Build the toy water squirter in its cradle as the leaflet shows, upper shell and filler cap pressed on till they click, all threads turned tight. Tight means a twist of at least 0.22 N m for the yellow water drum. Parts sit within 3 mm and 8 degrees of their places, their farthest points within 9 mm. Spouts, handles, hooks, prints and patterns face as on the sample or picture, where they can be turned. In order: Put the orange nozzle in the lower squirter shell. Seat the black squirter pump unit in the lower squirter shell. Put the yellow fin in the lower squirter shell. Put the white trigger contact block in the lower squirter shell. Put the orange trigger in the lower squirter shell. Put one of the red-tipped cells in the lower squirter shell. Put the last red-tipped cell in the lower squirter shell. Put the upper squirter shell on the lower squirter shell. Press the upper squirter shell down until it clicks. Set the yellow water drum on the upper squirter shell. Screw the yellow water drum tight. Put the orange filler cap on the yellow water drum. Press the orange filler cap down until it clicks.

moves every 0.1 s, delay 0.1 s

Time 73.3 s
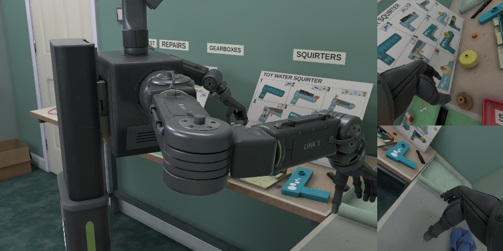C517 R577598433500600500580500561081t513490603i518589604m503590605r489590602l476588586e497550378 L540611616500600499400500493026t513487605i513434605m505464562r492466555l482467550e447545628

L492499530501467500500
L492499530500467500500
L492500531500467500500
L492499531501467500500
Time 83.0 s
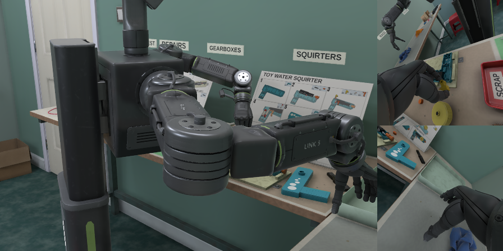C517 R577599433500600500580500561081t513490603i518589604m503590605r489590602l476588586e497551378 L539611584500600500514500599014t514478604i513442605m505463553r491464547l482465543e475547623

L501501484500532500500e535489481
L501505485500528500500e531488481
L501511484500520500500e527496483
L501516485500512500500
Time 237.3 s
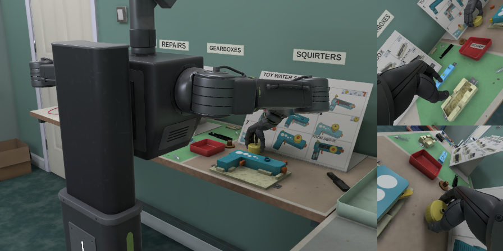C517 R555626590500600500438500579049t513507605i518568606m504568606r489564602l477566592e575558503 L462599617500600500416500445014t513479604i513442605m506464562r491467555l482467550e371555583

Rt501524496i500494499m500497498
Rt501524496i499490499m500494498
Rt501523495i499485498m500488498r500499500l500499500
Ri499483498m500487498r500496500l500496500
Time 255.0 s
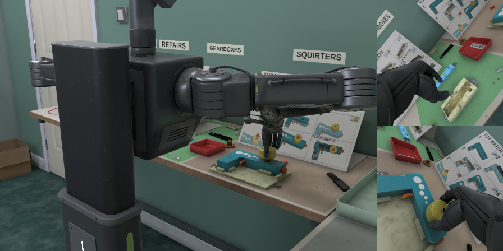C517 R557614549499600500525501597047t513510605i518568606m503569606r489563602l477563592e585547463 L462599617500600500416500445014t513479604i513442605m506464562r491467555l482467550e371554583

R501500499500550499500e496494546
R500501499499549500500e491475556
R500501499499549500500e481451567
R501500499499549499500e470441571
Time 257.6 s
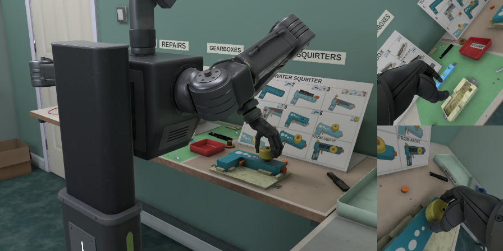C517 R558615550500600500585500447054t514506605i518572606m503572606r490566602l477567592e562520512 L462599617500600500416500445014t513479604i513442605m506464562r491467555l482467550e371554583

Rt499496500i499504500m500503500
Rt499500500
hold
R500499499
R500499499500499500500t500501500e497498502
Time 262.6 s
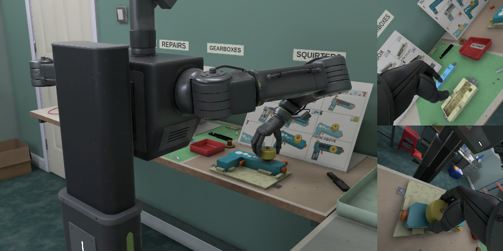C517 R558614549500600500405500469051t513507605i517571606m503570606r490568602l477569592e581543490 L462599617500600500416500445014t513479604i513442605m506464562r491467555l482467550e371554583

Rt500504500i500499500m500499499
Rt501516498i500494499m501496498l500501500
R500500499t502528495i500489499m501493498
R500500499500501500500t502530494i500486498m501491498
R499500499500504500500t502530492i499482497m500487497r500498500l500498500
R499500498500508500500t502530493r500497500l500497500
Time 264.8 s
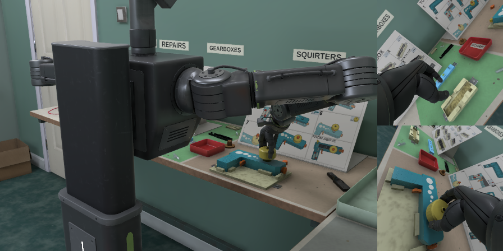C517 R557615549499600499487501599047t512510604i518570605m502570605r489563602l477564592e585541462 L462599617500600500416500445014t513479604i513442605m506464562r491467555l482467550e371554583

R501500501501548499500
R501500500500548499500e500509528
R501500500500547499500e498503537
R501500500500547499500e495492546
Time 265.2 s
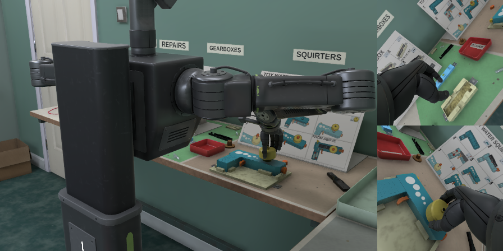C517 R557615549499600500544501590047t513510604i518570605m503570605r489563602l477564592e585548466 L462599617500600500416500445014t513479604i513442605m506464562r491467555l482467550e371554583

R500500500500547499500e491476554
R500500500499547499500e482457564
R501500500499547499500e472445567
R502500499499547499500e466449562
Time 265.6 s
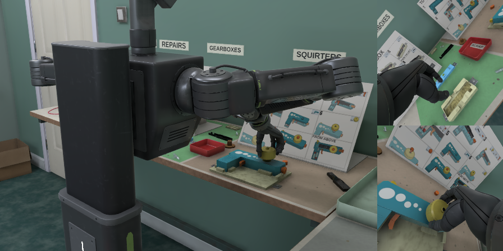C517 R557615550498600501585501552047t513510604i518570605m503570605r489563602l477564592e583541483 L463599617499600500416500445014t513479604i513442605m506464562r491467555l482467550e371554583

R502499498499545498500e465462553
R502499498499542499500e469472541
R502500498499536499500e472481534
R502500498499529500500e475483526
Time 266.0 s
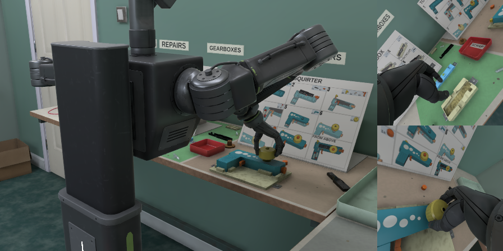C517 R558615550499600501600501501047t513510605i518570605m503570605r489563602l477564592e572526502 L462599617500600500416500445014t513479604i513442605m506464562r491467555l482467550e371554583

R501499499499521500500e480489520
R500499499499514500500e486492513
R500499499500508500500
hold
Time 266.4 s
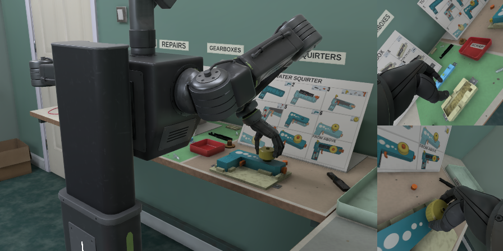C517 R558615550500600500596501471047t513510605i518570605m503570606r489563602l477564592e565521509 L462599617500600500416500445014t513479604i513442605m506464562r491467555l482467550e371554583

Rt500530493r501497500
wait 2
Rt500516498i499491499m501493499r500499500
Rt501500500i500500501m500499500r500500499
Rt500499500i500501500m500501500r500501500l500501500
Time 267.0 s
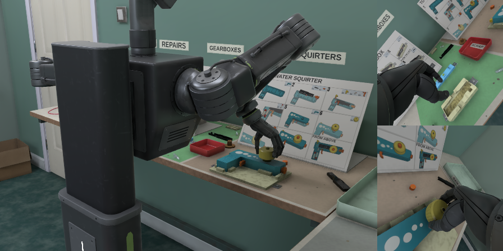C517 R558615550499600501595501468048t513509605i518570605m503570606r489563602l477564592e564520510 L462599617500600500416500445014t513479604i513442605m506464562r491467555l482467550e371554583

Rt500499500i500502500m500502500r500502500l500502500
Rt500499500i500502500m500502500r500503500l500503500
Rt500498500i500503500m500503500r500503500l500504500
Rt500491499i500508500m500508500r500512500l500512499
Rt499493500i500505500m501506500
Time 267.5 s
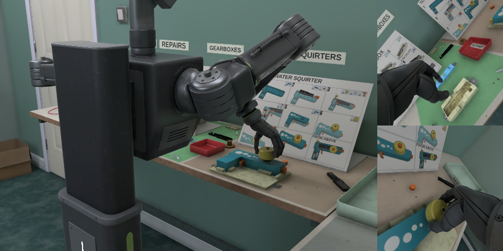C517 R558615550499600501595501469055t513506605i518573606m503573606r489567602l477568592e564520510 L462599617500600500416500445014t513479604i513442605m506464562r491467555l482467550e371554583

Rt499496500i500502500m501502500
Rt499500500
Rt500502500
hold
R500500498500498500500
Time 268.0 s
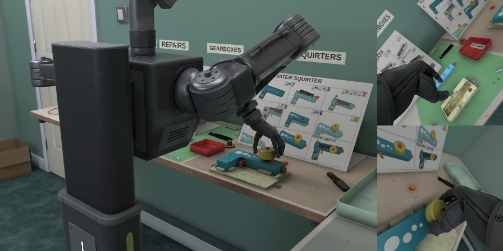C517 R558615550499600501595501469063t512501604i518577606m503577606r489577602l477577591e564520510 L462599617500600500416500445014t513479604i513442605m506464562r491467555l482467550e371554583

R500500499500494500500
R500500499500488500500
R500499499500481500500
R500499498500473499500e502492492
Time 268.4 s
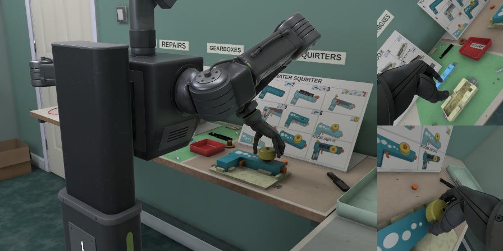C517 R558615550499600500597501478063t513502604i518577606m503577606r489577602l477577591e564520509 L462599617500600500416500445014t513479604i513442605m506464562r491467555l482467550e371554583

R500499498500465500500
R499499498500457500500
R498500498500449501500e528508461
R498500498500444501500e542526443
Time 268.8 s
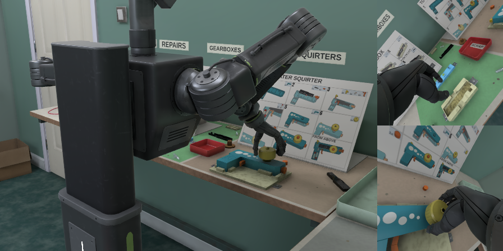C517 R558615550499600499595501530063t513502604i518577606m503577606r489577602l477577591e569517501 L462599617500600500416500445014t513479604i513442605m506464562r491467555l482467550e371554583

R499500498501440500500e546540429
R500499497502439500500e539543422
R500499497502440500500e528542426
R501498497502445500500e517535437
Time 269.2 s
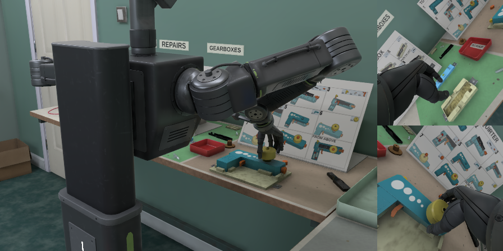C517 R557615549499600499558502581063t513502604i518577606m504577606r489577602l477577591e580527483 L463599617500600500416500445014t513479604i513442605m506464562r491467555l482467550e371554583

R502498498501450500500e509524454
R502499498501458500500e503514473
R501499499501466501500e501506485
R500499500501474501500e501504492
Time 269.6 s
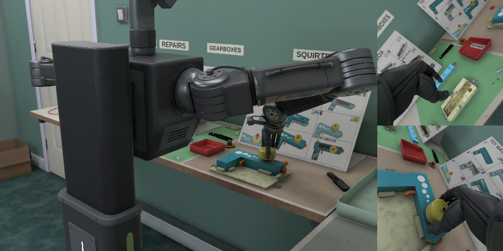C517 R557615549500600499498501600063t513502604i518577606m504577606r489577602l477577591e585537464 L462599617500600500416500445014t513479604i513442605m506464562r491467555l482467550e371554583

R500499500501482501500
R500499500501489500500e501504497
hold
R500499499500497500500
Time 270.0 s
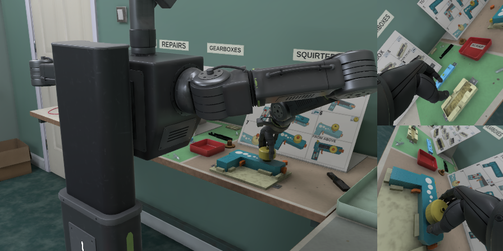C517 R557615549500600499481500598063t513502604i518577606m504577606r489577602l477577591e585538463 L462599617500600500416500445014t513479604i513442605m506464562r491467555l482467550e371554583

R500500498500499500500
hold
hold
hold
hold
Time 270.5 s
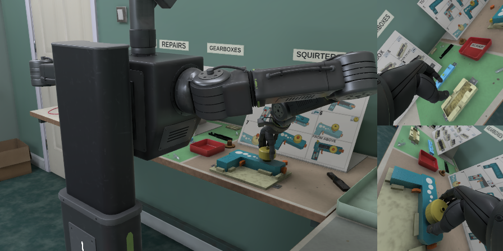C517 R558615549500600499480500598063t513502604i518577606m504577606r489577602l477577591e585538463 L462599617500600500416500445014t513479604i513442605m506464562r491467555l482467550e371554583

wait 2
R499499499t500506500i500496500m500495500r500494500l500495501e501506497
R498499500501500500500t500511500i500490500m500489500r500488500l500489501e501508497
Rt500512500i500489500m500488500r500487500l500488500
R499500499t500511500i500489500m500490500r500495500
Rt500505500i500500499m500499499r500499500l500501499
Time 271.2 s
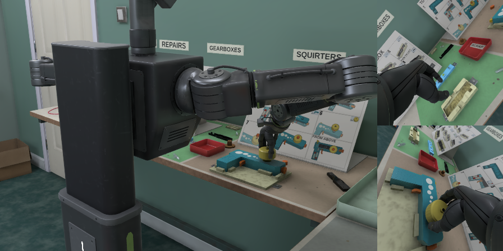C517 R557615549500600500480500598049t513508605i518570606m503570606r489567602l477566593e585540462 L462599617500600500416500445014t513479604i513442605m506464562r491467555l482467550e371554583

Rt501518498i499495499m500496498
Rt502529494i499489499m500493498
R500501499t503530493i499486499m500491498e500507500
R500501499500504500500t503530493i500483498m500487498r500498500l500499500
R500500500500508500500t503530492r501496500l500498500
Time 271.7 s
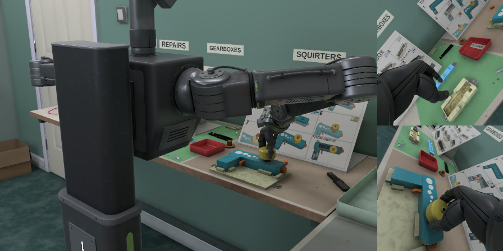C517 R557615549500600500480500598047t512511604i518570606m503571606r489566602l477567592e585541462 L462599617500600500416500445014t513479604i513442605m506464562r491467555l482467550e371554583

R500500500500515500500
R500501500500521500500m501487497r501496499
R500501500500528500500
R500500500500532500500
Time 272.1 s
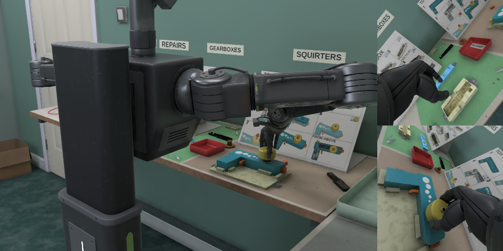C517 R557615549500600500495500600046t513511604i518570605m503570606r490565602l477565592e585544461 L462599617500600500416500445014t513479604i513442605m506464562r491467555l482467550e371555583

R500500500501531500500
R500500500501527500500
R500500500501521500500e500504513
R499500500500515499500
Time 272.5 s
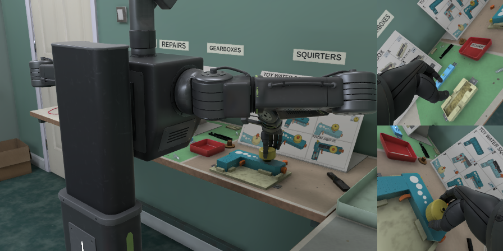C517 R557615549500600500531500595046t513511604i518569605m503570605r490564602l477565592e585548463 L462599617500600500416500445014t513479604i513442605m506464562r491467555l482467550e371555583

R499500499500508499500
hold
hold
hold
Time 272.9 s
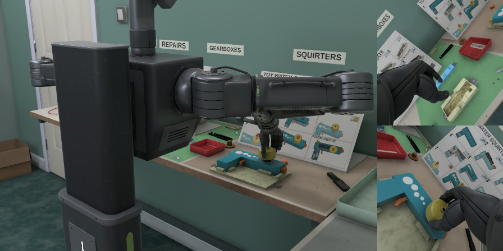C517 R557615549500600500543500590046t513511604i518569605m503570605r490565602l477565592e585549466 L462599617500600500416500445014t513479604i513442605m506464562r491467555l482467550e371554583

R500500499500504500500
R500500499500508500500
R500500500500513500500
R500500500500518500500
R500500500500523500500t501530492r500497500e498501522
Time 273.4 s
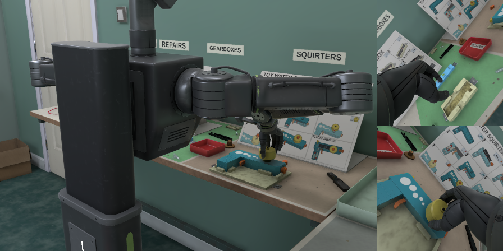C517 R557615549500600500550500586046t513511604i518569605m503570605r490565602l477565592e585549468 L462599617500600500416500445014t513479604i513442605m506464562r491467555l482467550e371554583

R500500500500527500500e498495527
R500500499500526500500e495489530
R500500499500523500500e495485528
R500500499500517500500e494482525
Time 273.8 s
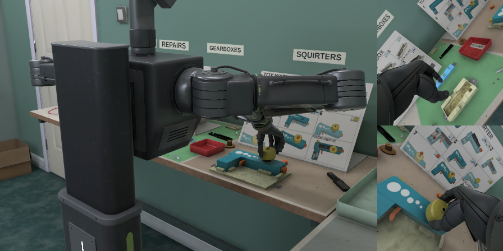C517 R557615550500600500576500565046t513511604i518569605m503570605r489565602l477565592e584547478 L462599617500600500416500445014t513479604i513442605m506464562r491467555l482467550e371554583

R500500499500512500500e495483519
R500500499500507499500
hold
hold
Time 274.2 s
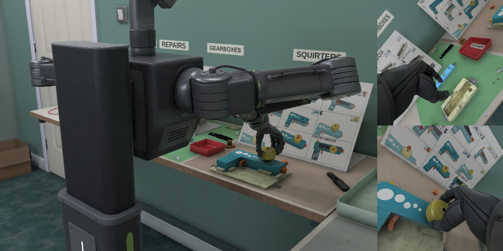C517 R557615550500600500584500554046t513511604i519569605m503570605r489565602l477565592e583543482 L462599617500600500416500445014t513479604i513442605m506464562r491467555l482467550e371554583

hold
R500500499500503501500e498493505
R500500499500507501500e495485512
R500500499500513500500e490477523
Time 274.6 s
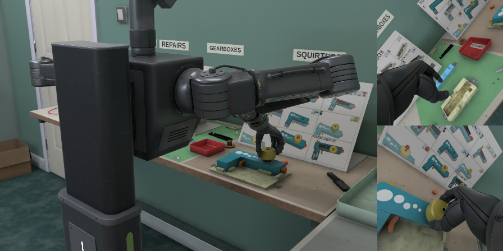C517 R557615550500600500585500552046t512511604i519569605m503570605r489565602l477565592e583542483 L462599617500600500416500445014t513479604i513442605m506464562r491467555l482467550e371554583

R500500499500519500500e486472529
R500500499500524500500e480470536
R501500499500527500500e478472535
R501500499500526499500e479478532
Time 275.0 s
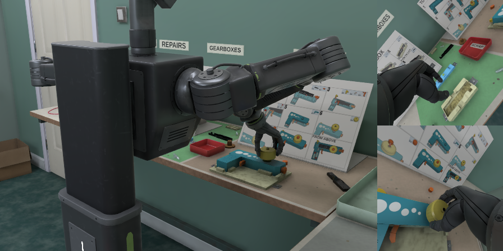C517 R557615550500600500595500531046t511511604i519569605m504571605r489565602l477565592e579533492 L462599617500600500416500445014t513479604i513442605m506464562r491467555l482467550e371554583

R500500498500523499500e482484525
R500500498500518500500t507530493i498484498e487490518
R500500498500513500500
R500500497499508500500t509530493
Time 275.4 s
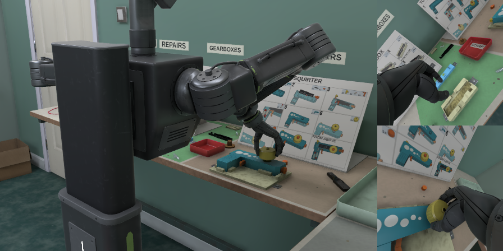C517 R558615550500600501600499506046t509511604i519569606m504571605r489566602l477565592e572526501 L462599617500600500416500445014t513479604i513442605m506464562r491467555l482467550e371554583

hold
R500500498
hold
Rt508531492i497484497m500487498r500496499
hold
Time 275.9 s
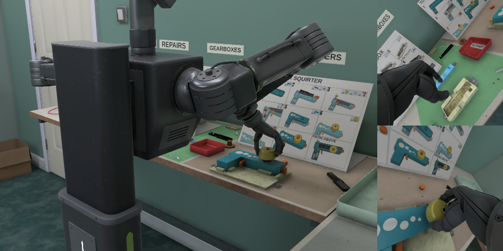C517 R558615550501600500600499501047t511511604i519569606m504571605r489565602l477565592e571526503 L462599617500600500416500445014t513479604i513442605m506464562r491467555l482467550e371554583

hold
R499500498500504500500e497496503
R500500498500508500500t509531492e494496507
R500500498500514500500e491494510
R500500498500519500500e489495513
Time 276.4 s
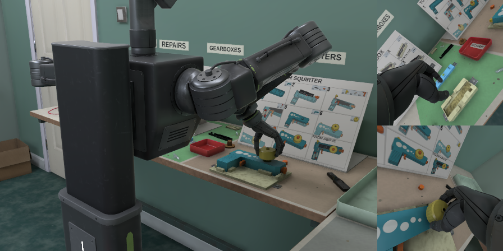C517 R558615550501600500600499496047t510511604i519569605m505571606r489565602l477565592e570525504 L462599617500600500416500445014t513479604i513442605m506464562r491467555l482467550e371554583

R500500497500524500500t512531492e486494516
R500500497500528500500t515531492e486495516
R500500497500528500500t519532492m498486497e487497515
R500500496500526501500t522532491e489498512
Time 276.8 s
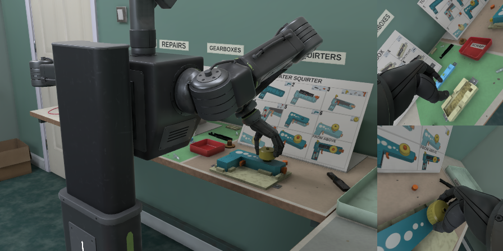C517 R558615551501600500595499470045t502512603i521567605m506571606r489567602l477565592e566522509 L462599617500600500416500445014t513479604i513442605m506464562r491467555l482467550e371554583

R499500496500521501500e492499509
R499499497500516501500e495501507
R499499498500511500500t526532491i494484497m497486497
hold
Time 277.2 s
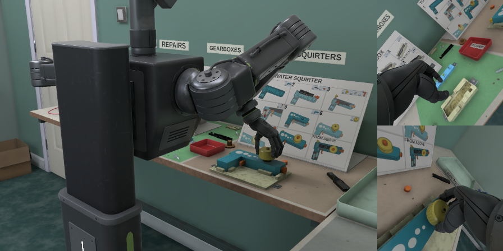C517 R558615550501600500587499451044t499512602i522567605m506571606r489565602l477565592e562521512 L463599617500600500416500445014t513479604i513442605m506464562r491467555l482467550e371554583

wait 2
Rt518525496i495487498m498488498r500497500
Rt508508501i498496500m499496500r500499500
Rt500499500i500501500m500501500r500501500l500501500
Rt502498500i500502500m500501500r500501500l500502500
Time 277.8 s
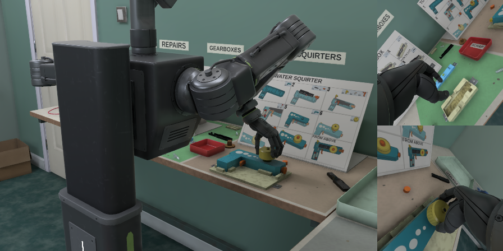C517 R559615550501600500587499451044t497512602i522567605m507571606r489566602l477565592e562521513 L462599617500600500416500445014t513479604i513442605m506464562r491467555l482467550e370554583

Rt502498500i500502500m500502500r500502500l500503500
Rt501497500i499502500m500502500r500503500l500503500
Rt503494500i499505500m499505500r500506500l500507500
Rt508489501i497510500m498509499r500509500l500508499
